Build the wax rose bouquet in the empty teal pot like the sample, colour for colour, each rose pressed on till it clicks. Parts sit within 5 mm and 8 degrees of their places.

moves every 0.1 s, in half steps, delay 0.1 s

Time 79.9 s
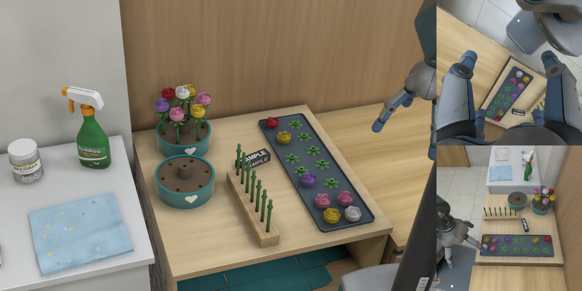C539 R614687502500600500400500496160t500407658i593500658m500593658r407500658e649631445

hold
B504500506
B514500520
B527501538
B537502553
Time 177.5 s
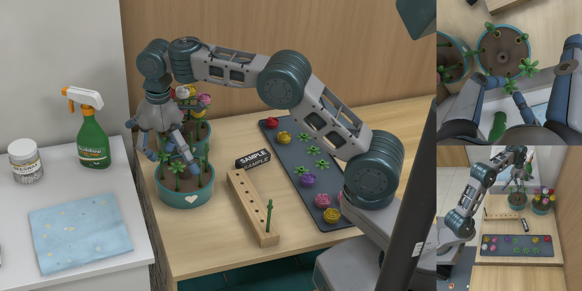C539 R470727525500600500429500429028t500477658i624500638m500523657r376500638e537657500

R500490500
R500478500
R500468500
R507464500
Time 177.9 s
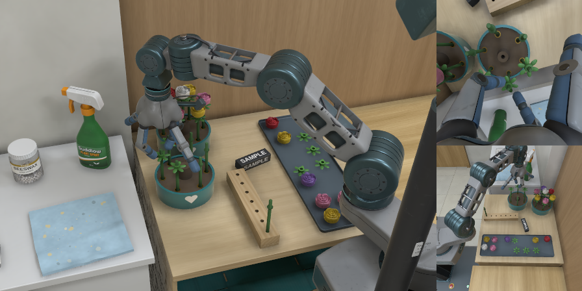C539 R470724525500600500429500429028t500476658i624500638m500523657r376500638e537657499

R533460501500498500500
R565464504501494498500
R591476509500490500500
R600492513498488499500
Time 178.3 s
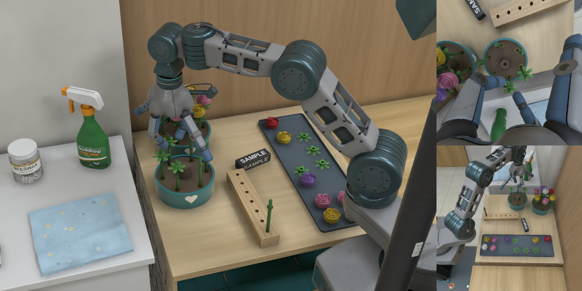C539 R479716526500600501431500427028t500476658i624500638m500524657r376500638e544651499

R605504521498486499500e593464513
R604508525498484499500e590472514
R601512530498484499500e584476512
R598516534500484500500
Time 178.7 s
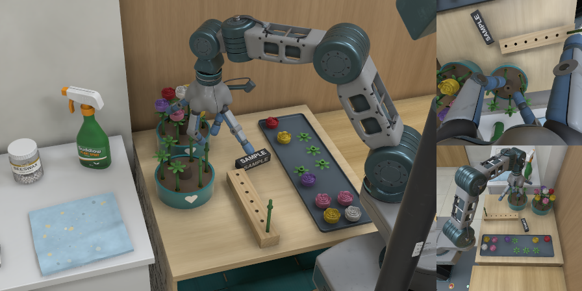C539 R501717531499600500440500420028t500476658i624500638m500524657r376500638e564642501

R597518540501482498500
R596518544499482497500
R591522548498484499500
R589524551500484500500
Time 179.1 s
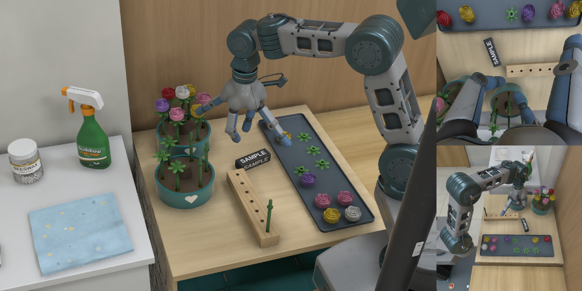C539 R522721539500600500451500413028t500476658i624500638m500524657r376500638e580638503

R588526556500482500500
R584526558500482500500
R581528563500482500500
R578530563501484498500
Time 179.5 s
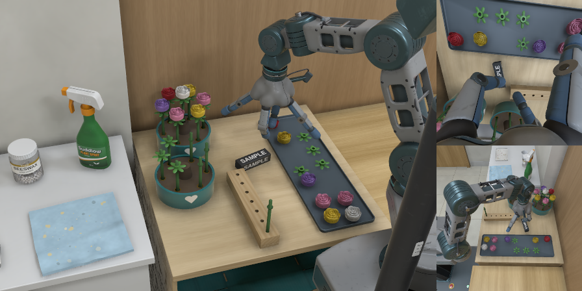C539 R540727552499600500463499407028t500476658i624500638m500524657r376500638e591638506

R573532567501484498500
R571534570500484500500
R567536575500486500500
R563540575501486498500
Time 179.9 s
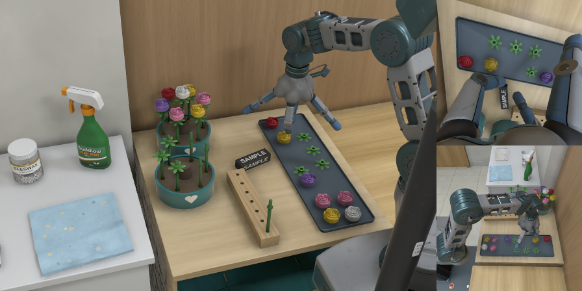C539 R556734566500600499475499403028t500476658i624500638m500524657r376500638e597640513

R555544575503488499500
R548548572502490501500
R534544553502494501500
R517538531
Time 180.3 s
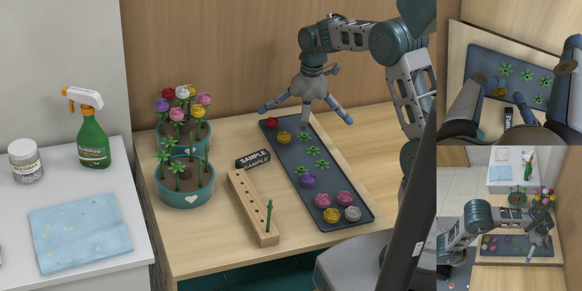C539 R566742580500600499483499402028t500476658i624500638m500524657r376500638e599647524

R505522513
hold
hold
hold
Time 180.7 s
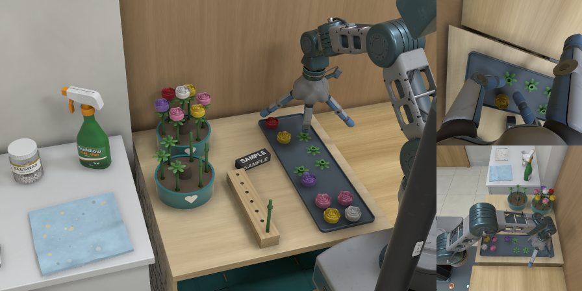C539 R569748585500600500484500401028t500476658i624500638m500524657r376500638e599650528

hold
R500514500500498500500
R500530500
R500540500
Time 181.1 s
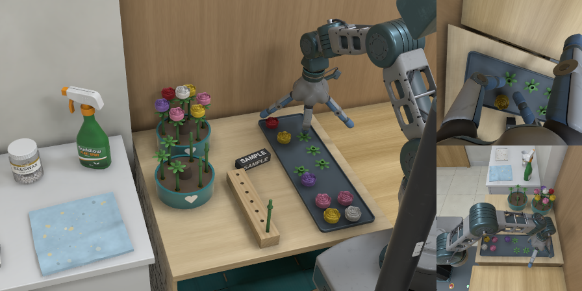C539 R569750585500600500484500401028t500476658i624500638m500524657r376500638e599651528

R500538500
R498528499
R498516499
R500508500
